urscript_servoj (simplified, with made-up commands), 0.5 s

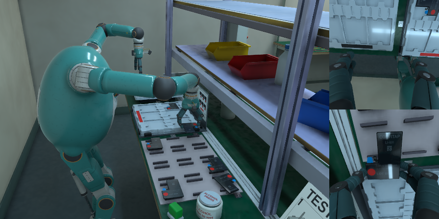R joints 88 55 -78 92 90 -81 -122, 502 -185 65, 0 -1 -100, -100 4 0, 71, tips 0 -47 145, 12 41 146, -12 41 146. L joints 80 99 -54 131 -71 91 -36, 323 318 211, 0 1 -100, 0 -100 -1, 126, tips 0 76 146, 12 -74 147, -12 -74 147. Torso joints 474. Base. Camera 75 -1392 709, 22 89 -40, 97 -23 1
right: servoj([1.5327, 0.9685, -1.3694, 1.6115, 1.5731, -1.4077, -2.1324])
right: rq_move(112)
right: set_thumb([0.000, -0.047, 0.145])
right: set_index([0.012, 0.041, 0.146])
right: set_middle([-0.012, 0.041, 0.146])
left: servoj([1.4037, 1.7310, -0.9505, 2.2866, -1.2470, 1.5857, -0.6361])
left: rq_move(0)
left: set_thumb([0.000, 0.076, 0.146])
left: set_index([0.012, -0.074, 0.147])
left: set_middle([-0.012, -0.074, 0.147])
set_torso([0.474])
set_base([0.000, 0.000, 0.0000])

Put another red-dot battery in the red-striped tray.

right: servoj([1.5768, 0.8243, -1.3761, 1.7489, 1.5371, -1.4179, -0.8881])
right: rq_move(142)
right: set_thumb([0.000, -0.037, 0.145])
right: set_index([0.012, 0.034, 0.146])
right: set_middle([-0.012, 0.034, 0.146])
left: servoj([1.4045, 1.7318, -0.9496, 2.2868, -1.2463, 1.5859, -0.6364])
left: set_thumb([0.000, 0.075, 0.146])
left: set_middle([-0.012, -0.073, 0.147])
